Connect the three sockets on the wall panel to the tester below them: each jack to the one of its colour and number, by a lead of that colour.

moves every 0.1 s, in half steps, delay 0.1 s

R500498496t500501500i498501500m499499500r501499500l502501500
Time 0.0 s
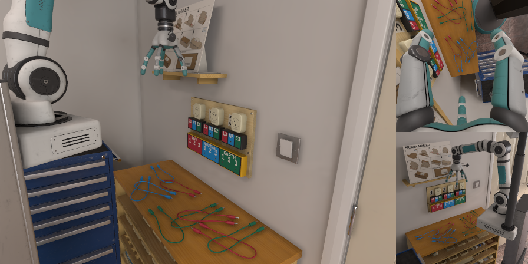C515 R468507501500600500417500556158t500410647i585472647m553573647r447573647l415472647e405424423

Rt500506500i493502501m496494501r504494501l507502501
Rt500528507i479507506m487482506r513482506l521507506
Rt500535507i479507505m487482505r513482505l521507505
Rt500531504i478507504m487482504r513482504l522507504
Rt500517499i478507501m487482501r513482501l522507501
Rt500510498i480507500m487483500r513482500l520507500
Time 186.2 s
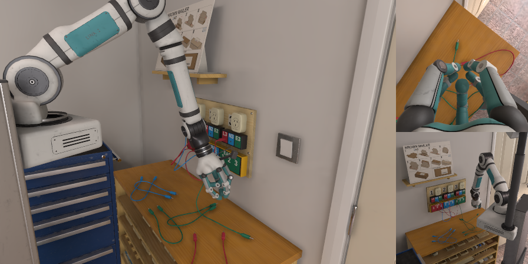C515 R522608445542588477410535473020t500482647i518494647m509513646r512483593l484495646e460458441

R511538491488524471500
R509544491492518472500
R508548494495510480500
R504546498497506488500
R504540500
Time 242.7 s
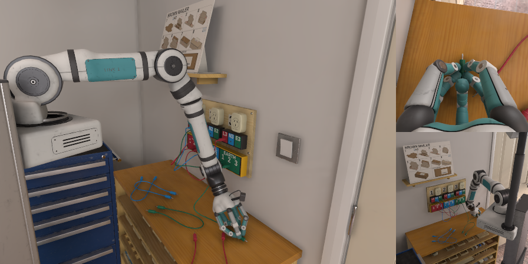C515 R536645442538582457412547511015t500482647i518494647m505507643r512483593l491497644e475501450

R498496498
R498494498
R498490500
R498488500
R498482498
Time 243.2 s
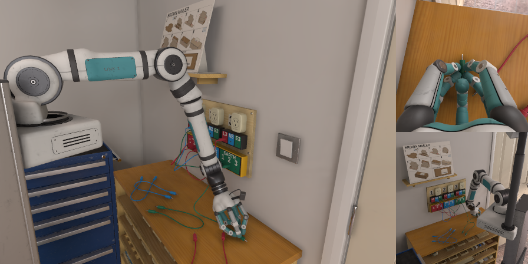C515 R536644442538582457412547511016t500482647i518494647m505508643r512483593l491497644e475500450

R498476498
R500470500
R498472498
R498482498
hold
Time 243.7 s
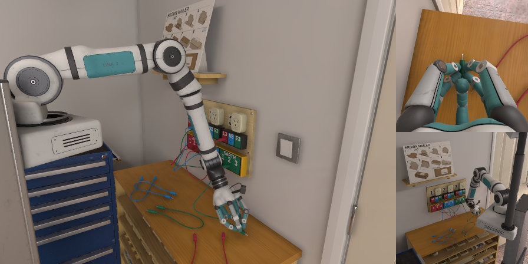C515 R536637441538582457412547511016t500482647i518494647m505508643r512483593l491498644e474494450

hold
hold
R494496496
R490494495
R485490491
R481486489
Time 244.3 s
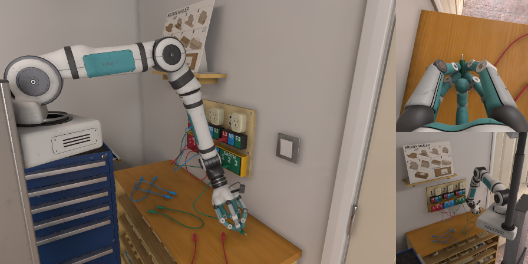C515 R535637441538582457412547511016t500482647i518494647m505508643r512483593l491498644e474493449

R475478486
R471470482
R473462482
R479458485
R488460493500500502500
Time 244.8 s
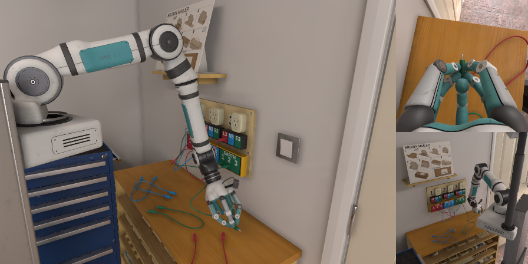C515 R528628436538582457412547511016t500482647i518494647m505508643r512483593l491498644e471482447

R494464496
R490464501500496500500
R484460505500492500500
R475452512498486502500
R467446516498480504500
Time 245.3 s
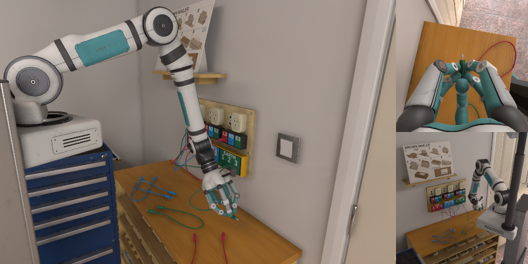C515 R526619437539582459411546507016t500482647i518494647m505508643r512483593l491498644e468474446

R459442521500474504500
R453442523500470504500
R453448521500472502500
R459456519500476502500
R467466516500480502500
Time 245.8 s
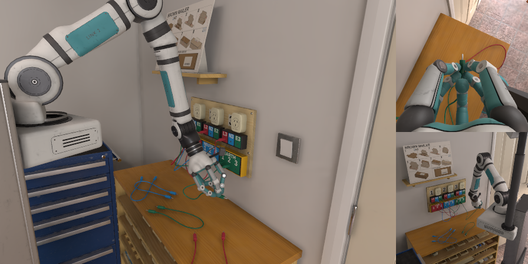C515 R515604443546583470411543484016t500482647i518494647m505508643r512483593l491498644e457457446

R473472514500482502500
R473472514502482502500
R471468516502480502500
R463460522502474502500
R458452533502468500500
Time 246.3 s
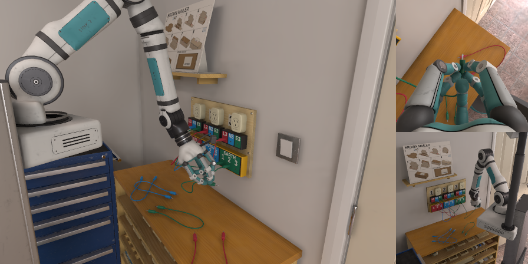C515 R507596449550584480415542468016t500482647i518494647m504508643r512483593l491498644e448448444

R457442547504460498500
R460438561506454498500
R468438568506452498500
R479442575506450496500
R491446585506452494500
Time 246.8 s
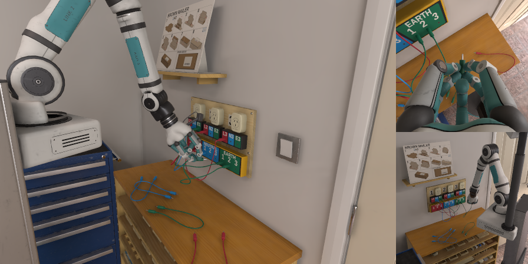C515 R496580465555583505436546438016t500482647i518494647m504508643r512483593l491498644e432435439

R502452588506454494500
R508456590503456492500
R511460587501458492500
R521472583501464492500
R531490572500472494500
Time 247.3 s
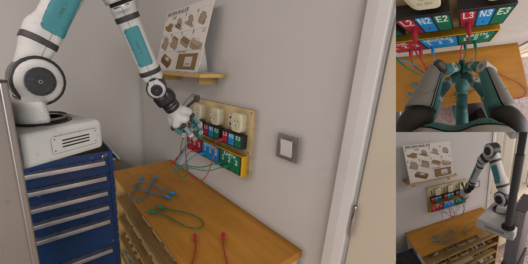C515 R497568491554579530470551419016t500482647i518494647m504508643r512483593l491498644e424431437

R536508556500482496500
R535518540500492498500
R528518524
R519514513502498498500
R510510503
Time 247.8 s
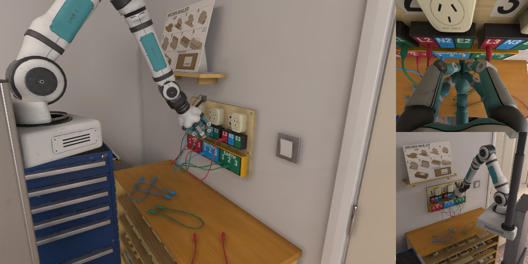C515 R506571503552578535481551416016t500482647i518494647m504508643r512483593l491498644e431436444

R506504502502500500500
hold
R500500498
hold
hold
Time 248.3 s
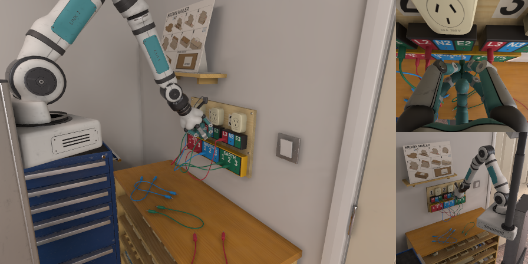C515 R507573504552577536482552416016t500482647i518494647m504508643r512483593l491498644e433438445

hold
hold
hold
R502498496
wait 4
R502502498
R506504500
R508504501
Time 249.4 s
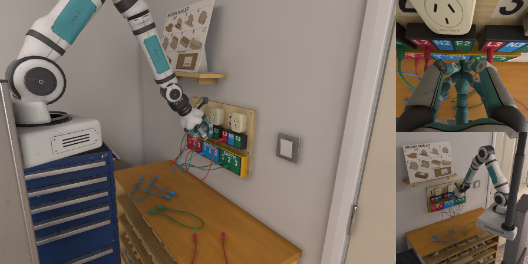C515 R507573504552577536482552416016t500482647i518494647m504508643r512483593l491498644e434438445

R510502501
R510500503
R510498503
R508498503
R506496502
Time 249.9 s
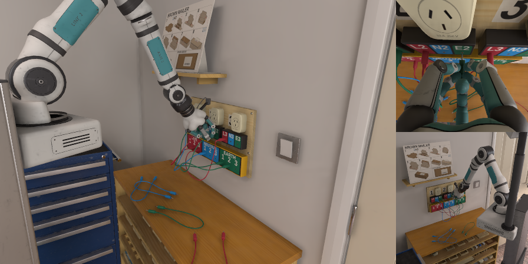C515 R510574505552577536482552416016t500482647i518494647m504508643r512483593l491498644e435440446

R502494500
R500492498
R500492500
R500492500
hold
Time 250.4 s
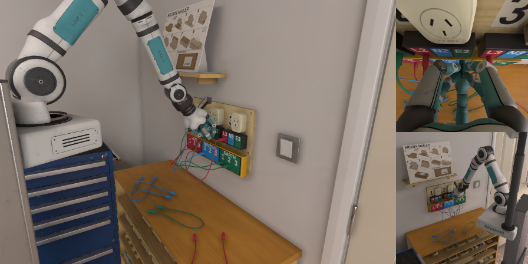C515 R511573506552577536482552416016t500482647i518494647m504508643r512483593l491498644e435440446

hold
R504498500
R506498502
hold
hold
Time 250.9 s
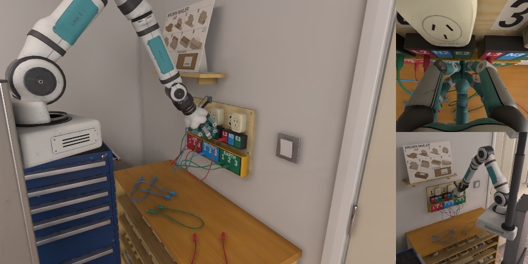C515 R512572507552577536482551416016t500482647i518494647m504509644r512483593l490499644e435440446

hold
hold
R508494503
R514492507
R516492507
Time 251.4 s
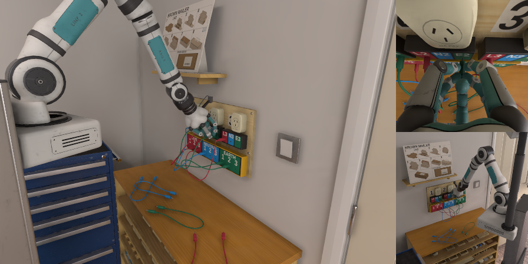C515 R512572507552578536481551416016t500482647i518494647m503509644r512483593l490499644e436440446

R517490509
R519490511
R523490511l509500495
R525492512m498490495
R525492514m499489495l510498495
